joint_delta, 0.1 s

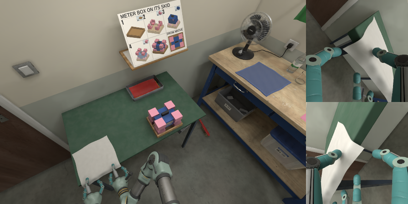R joints 69 20 -128 116 31 -122 -14, 509 -86 -28, 92 1 -39, -39 0 -92, 74, tips 0 -45 147, 39 23 147, -39 23 147. L joints 69 17 -127 114 35 -124 -13, 511 78 -28, 92 1 -39, 39 0 92, 75, tips 0 45 146, 39 -23 146, -39 -23 147. Torso joints 326. Base. Camera 216 -201 993, 51 -29 -81, -50 -87 0

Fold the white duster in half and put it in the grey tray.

R501496496485487505501501t500500500i500500500m500500500 L500496495483485507502501t500500500i500500500m499501500 B500500500
